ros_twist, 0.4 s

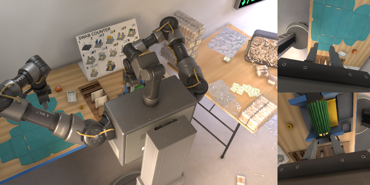R 449 -134 131, -1 0 -100, -100 -1 1, 39. L 410 369 311, 0 0 -100, 100 -3 0, 32. Base. Camera -602 486 1557, 54 -35 -77, -49 -87 5

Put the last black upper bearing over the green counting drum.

right_twist: {linear: {x: -0.001, y: 0.000, z: -0.017}, angular: {x: 0.00, y: 0.00, z: 0.00}}
right_gripper: {position: 0.000}
left_twist: {linear: {x: 0.000, y: 0.000, z: 0.000}, angular: {x: 0.00, y: 0.00, z: 0.00}}
left_gripper: {position: 0.032}
cmd_vel: {linear: {x: 0.000, y: 0.000}, angular: {z: 0.000}}
